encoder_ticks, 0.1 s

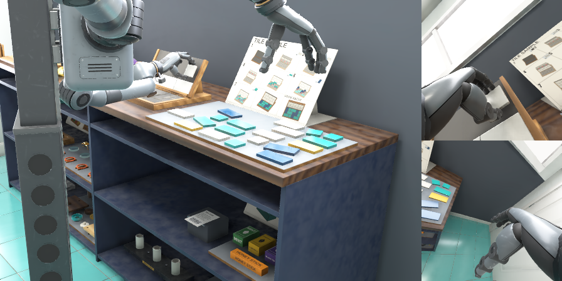R joints 83 133 -79 121 -73 54 -172, 431 -387 333, 0 -1 -100, 100 0 0, 96, tips 17 -13 122, 29 106 123, 6 107 125, -18 107 121. L joints -20 12 32 98 -29 13 50, 447 610 134, 78 36 -50, -45 -22 -86, 46, tips 17 -15 124, 26 -78 125, 6 -77 125, -13 -42 57. Torso joints 678. Base. Camera -33 -1364 528, 27 91 -33, 96 -28 3
2996,3562,1151,3428,1218,2667,89,96,17,-13,122,29,106,123,6,107,125,-18,107,121,1824,2185,2414,3166,1719,2193,2619,46,17,-15,124,26,-78,125,6,-77,125,-13,-42,57,678,0,0,2048

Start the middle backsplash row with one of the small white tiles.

2996,3562,1151,3428,1218,2667,89,96,17,-13,122,29,106,124,6,107,125,-18,107,121,1827,2184,2413,3166,1716,2187,2616,31,18,-26,122,26,-73,124,6,-72,124,-13,-41,57,678,0,0,2048
